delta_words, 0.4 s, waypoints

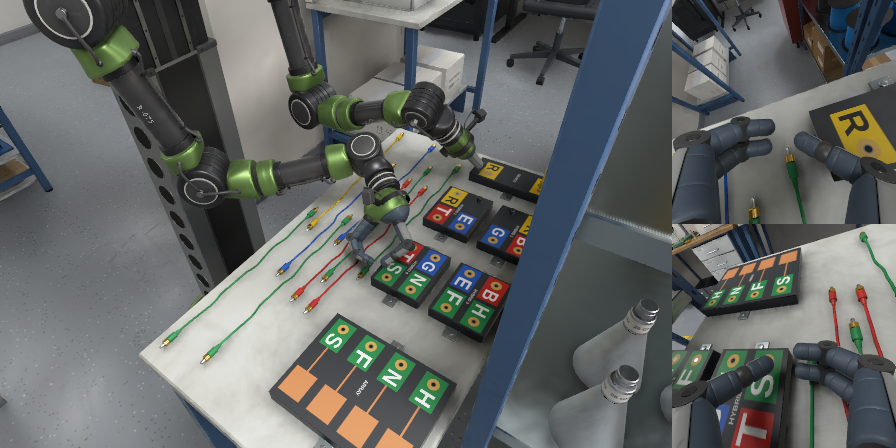R 29 649 568, -26 56 -79, -87 22 44, 19, tips 0 -19 129, 12 17 130, -12 18 131. L 277 647 920, 41 68 60, 55 35 -76, 19, tips 0 18 129, 12 -17 130, -12 -18 131. Base. Camera 689, -5 69 73, 100 7 0

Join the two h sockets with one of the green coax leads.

R left 10 up 14 tipaway 12 ccw 7 tipleft 12 open 1t500500500i500499499m500501500 L left 12 down 2 near 15 cw 1 open 1t500500500i500500500m500500500 B500500500
